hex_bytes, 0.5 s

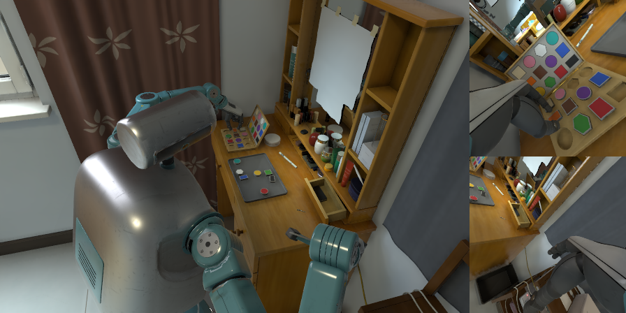R 242 651 389, 0 100 0, 76 0 65, 96, tips 15 -12 123, 21 106 124, 4 106 125. L 4 842 1237, 0 100 0, -98 0 -22, 12, tips 15 -28 124, 15 -65 125, 7 -45 63. Base. Camera 877, 0 64 77, 100 0 0

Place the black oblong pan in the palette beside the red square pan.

800800800800800800000800800800800800800800800800C327CB6D17FD80C89EDC07FA80E8007F37EF80180081186B800800800
